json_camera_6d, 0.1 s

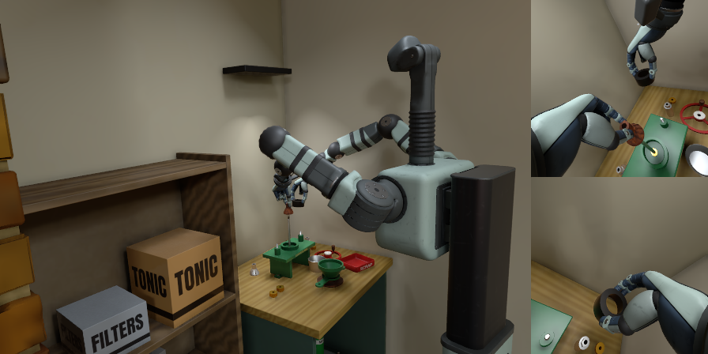R 138 97 1612, -16 99 0, -64 -10 76, 45, tips 12 12 104, 20 69 105, 5 70 105, -8 37 47. L 85 102 1463, 29 91 30, 43 15 -89, 3, tips 13 -28 104, 13 -50 105, 5 -38 53, -8 -36 47. Base. Camera 639, -5 -98 -18
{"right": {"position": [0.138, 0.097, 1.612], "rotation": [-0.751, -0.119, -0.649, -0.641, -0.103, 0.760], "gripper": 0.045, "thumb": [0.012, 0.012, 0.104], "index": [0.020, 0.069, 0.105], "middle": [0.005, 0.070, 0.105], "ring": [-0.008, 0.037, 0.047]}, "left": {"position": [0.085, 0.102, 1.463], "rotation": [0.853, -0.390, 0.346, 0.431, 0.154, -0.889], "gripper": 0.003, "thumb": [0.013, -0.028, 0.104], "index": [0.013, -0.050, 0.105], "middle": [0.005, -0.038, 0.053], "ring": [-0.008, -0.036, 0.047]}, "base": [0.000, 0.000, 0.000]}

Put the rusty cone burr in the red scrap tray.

{"right": {"position": [0.139, 0.096, 1.611], "rotation": [-0.751, -0.119, -0.650, -0.641, -0.103, 0.760], "gripper": 0.030, "thumb": [0.014, 0.033, 0.100], "index": [0.019, 0.056, 0.103], "middle": [0.005, 0.063, 0.103], "ring": [-0.008, 0.036, 0.047]}, "left": {"position": [0.105, 0.085, 1.458], "rotation": [0.868, -0.381, 0.320, 0.399, 0.151, -0.904], "gripper": 0.000, "thumb": [0.018, -0.061, 0.087], "index": [0.019, -0.020, 0.087], "middle": [0.005, -0.038, 0.053], "ring": [-0.008, -0.036, 0.047]}, "base": [0.000, 0.000, 0.000]}
